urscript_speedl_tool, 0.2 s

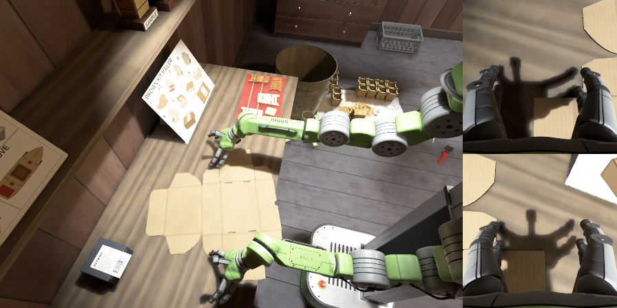R -107 963 681, -59 80 8, -5 -13 99, 126, tips 18 -74 147, 18 74 147, -18 74 147, -18 -75 146. L -78 962 159, -58 80 -14, -5 13 99, 126, tips 18 74 147, 18 -74 147, -18 -74 147, -18 72 147. Base. Camera 996, -2 83 56, 100 3 0

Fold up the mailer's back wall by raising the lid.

speedl(in_tool([-0.098, 0.029, -0.064, -0.15, -0.18, 0.17]), a=5) # right
rq_move(0) # right
set_thumb([0.000, 0.000, 0.000]) # right
set_index([0.000, 0.000, 0.000]) # right
set_middle([0.000, 0.000, 0.000]) # right
set_ring([0.000, 0.006, 0.003]) # right
speedl(in_tool([0.003, 0.045, -0.005, -0.15, -0.09, 0.19]), a=5) # left
rq_move(0) # left
set_thumb([0.000, 0.000, 0.000]) # left
set_index([0.000, 0.000, 0.000]) # left
set_middle([0.000, 0.000, 0.000]) # left
set_ring([0.000, 0.000, 0.000]) # left
set_base([0.000, 0.000, 0.00])
